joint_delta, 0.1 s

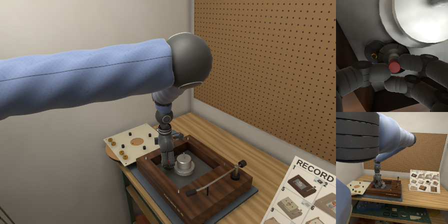R joints 96 40 -127 98 -56 1 -83, 751 -293 72, 0 2 -100, -64 -76 -1, 0, tips 0 -13 158, 15 17 161, -15 1 155. Torso joints 888. Base. Camera 121 -863 796, 67 58 -47, 63 -77 -5

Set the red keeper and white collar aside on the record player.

R500501500501501500500500t500515491i500483492m500496498 B500500500
